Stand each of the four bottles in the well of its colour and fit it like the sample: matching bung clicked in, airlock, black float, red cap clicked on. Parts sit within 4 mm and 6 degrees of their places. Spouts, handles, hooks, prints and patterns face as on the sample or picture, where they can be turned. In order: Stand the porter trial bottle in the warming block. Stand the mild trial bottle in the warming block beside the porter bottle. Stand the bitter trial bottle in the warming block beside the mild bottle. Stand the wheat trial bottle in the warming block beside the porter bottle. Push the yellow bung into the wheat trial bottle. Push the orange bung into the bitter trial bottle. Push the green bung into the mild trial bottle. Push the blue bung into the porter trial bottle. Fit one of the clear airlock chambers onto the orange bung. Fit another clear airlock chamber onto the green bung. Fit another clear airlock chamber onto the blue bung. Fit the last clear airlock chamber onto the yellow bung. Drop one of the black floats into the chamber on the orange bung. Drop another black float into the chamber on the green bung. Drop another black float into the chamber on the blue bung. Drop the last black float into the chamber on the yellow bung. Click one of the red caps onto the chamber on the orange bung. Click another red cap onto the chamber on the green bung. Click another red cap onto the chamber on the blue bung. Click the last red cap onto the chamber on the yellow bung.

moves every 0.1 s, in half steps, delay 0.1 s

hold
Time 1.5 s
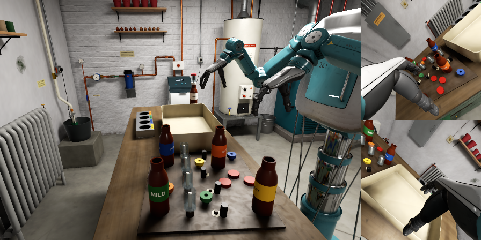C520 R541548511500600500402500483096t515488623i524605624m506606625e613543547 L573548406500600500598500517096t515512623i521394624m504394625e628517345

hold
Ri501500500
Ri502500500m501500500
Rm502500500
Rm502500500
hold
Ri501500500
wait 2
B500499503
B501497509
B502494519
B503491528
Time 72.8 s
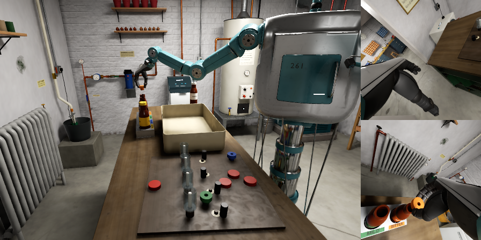C520 R437557565501600498413501550028t515527624i524570625m507570625e524530534 L628548371500600500536500593096t515512623i521394624m504394625e708517386

R499514502
hold
hold
hold
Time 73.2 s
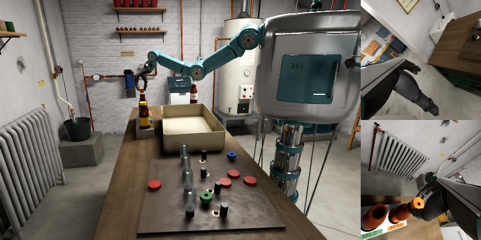C520 R437561567500600499414500550028t515527624i524570625m507570625e525530534 L628548370500600500536500593096t515512623i521394624m504394625e708517386

hold
R501508498504500502500t504534486i498482494m499483493
R502518496503500504500t504536484i498480493m499481492
R501520498t505538483i498478493m499480492
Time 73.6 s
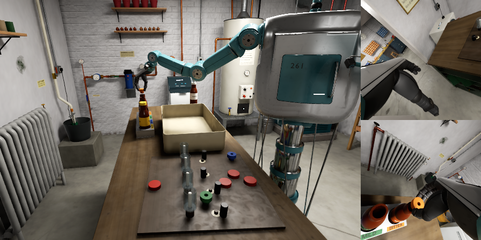C520 R437562567499600501413499550027t515527624i524570625m506569625e525531534 L628548370500600500536500593096t515512623i521394624m504394625e708517386

R500514500
R500516500i497479493
R500518500
R500518500
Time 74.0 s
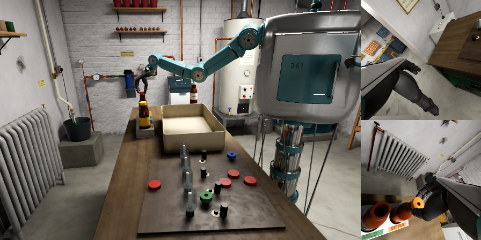C520 R437565566499600501414498550027t515527624i525569625m506569625e526533533 L628548370500600500536500593096t515512623i521394624m504394625e708517386

R500518500
R500522500
R500528500
R500536500
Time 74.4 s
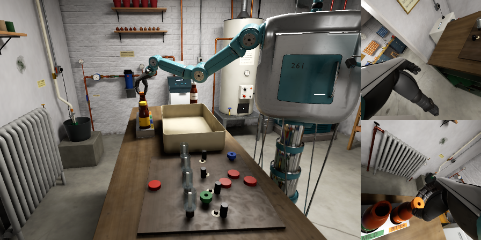C520 R437567566497600501413497550027t515527624i524569625m506569625e527534533 L628548370500600500536500593096t515512623i521394624m504394625e708517386

R502542501499500497500
R502540501
R502540501
hold
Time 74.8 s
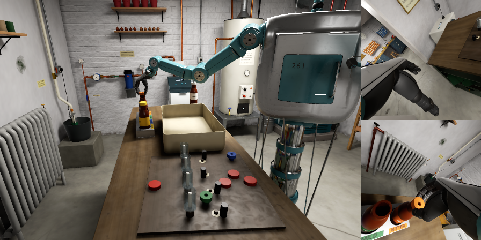C520 R437568566496600502413496550027t515527624i524569625m506568624e527534533 L629549370500600500536500593096t515512623i521394624m504394625e708517386

Rt505539482i497481494
hold
R502528501t502521494i499490498m500490497
R502508501t501500500i501500500m500499500
R502498501t500499500i500501500m500501500
R502498501t500499500i500501500m500501500
R503496499t500499500i500502500m500502500
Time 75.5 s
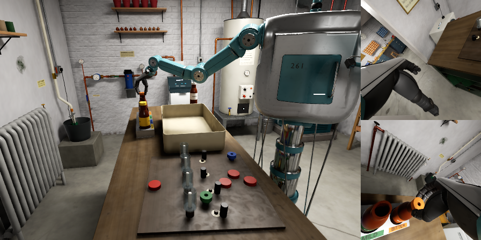C520 R437567566498600501413498550031t514524624i525570625m506569624e527534533 L628548371500600500536500593096t515512623i521394624m504394625e708517386

R501494498t500498500i500502500m500502500
R500484500t500490500i500509500m500509500
R501464498t501491500i500509500m500510500
R511450479500494500500t501494500m500507501e507500508
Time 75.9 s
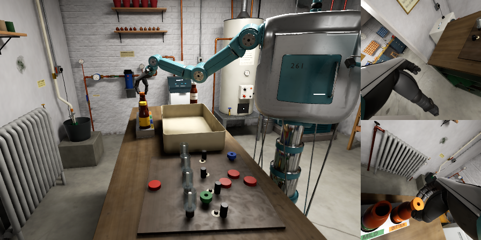C520 R437566566498600501413498550038t514521624i524574625m506573624e527533533 L628548370500600500536500593096t515512623i521394624m504394625e708517386

R526450448500486500500i499501500m500501501e520520504
R542466422500480500500i499498500
R550486407501476498500
R552502399499472497500i500499500
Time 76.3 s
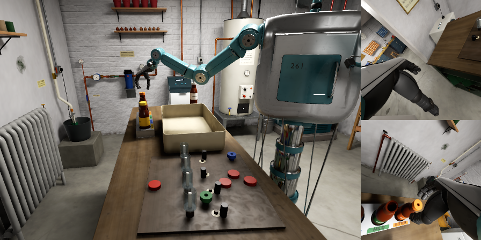C520 R442556557498600501410497543050t515515624i524579625m506579625e530537534 L628548371500600500536500593096t515512623i521394624m504394625e708517386

R553512397498470499500
R555516398498470499500
R555516398499470497500
R553518397499468497500
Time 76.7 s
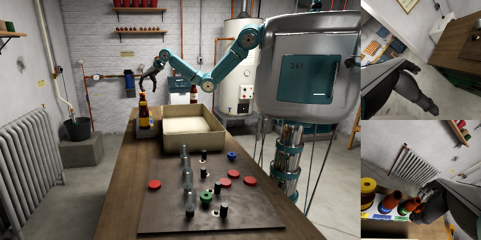C520 R453558536498600501403497523049t515515624i524578625m506579625e540547530 L628548371500600500536500593096t515512623i521394624m504394625e708517386

R553518397498466499500
R553518397498464499500
R553518397499464497500
R551518396499464497500
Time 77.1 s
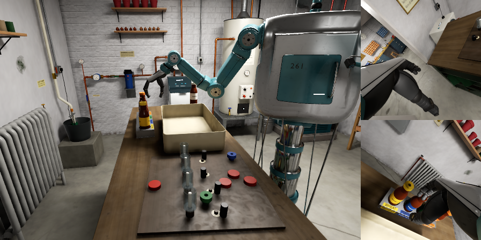C520 R465561515498600501400498500049t515515624i524578625m506579625e548554526 L628548370500600500536500593096t515512623i521394624m504394625e708517386

R550518395498464499500
R550516395498464499500
R549516397498464499500
R546516398498464499500
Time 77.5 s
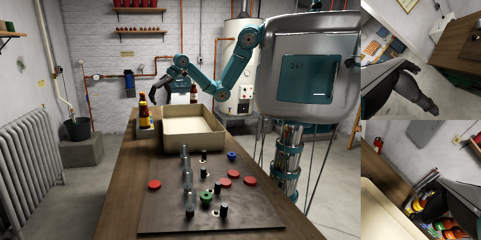C520 R476564493498600501403498474049t515515624i524578625m506579625e554558522 L628548370500600500536500593096t515512623i521394624m504394625e708517386

R545516395498462499500
R543516394499462497500
R541516395501462498500
R541516395500464500500
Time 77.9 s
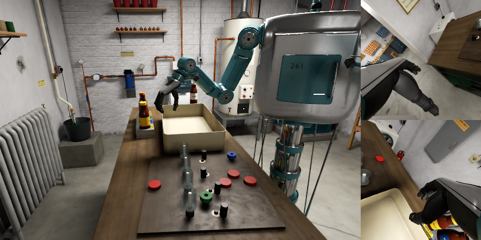C520 R486568472499600500414499449049t515515624i524578625m506579625e555560518 L628548370500600500536500593096t515512623i521394624m504394625e708517386

R541516395498464499500
R539516394498464499500
R537516393498464499500
R535516392498464499500
